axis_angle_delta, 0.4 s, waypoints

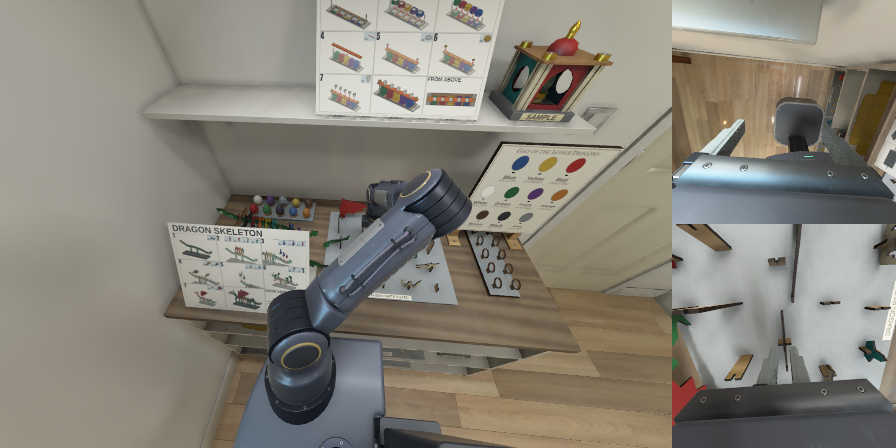R -122 -600 77, 0 0 -100, 1 100 0, 16. L 408 176 323, 0 0 -100, 0 -100 0, 110. Base. Head -86 49. Camera -25 -78 761, 5 -65 -76, -100 -7 0

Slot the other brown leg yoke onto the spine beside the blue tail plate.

right position: 0.1 0.2 -2.8; rotation: -0.34 0.72 0.61 0.2
left position: 0.0 0.0 0.0
base: 0.0 0.0 0.0
head: 0.1 0.0
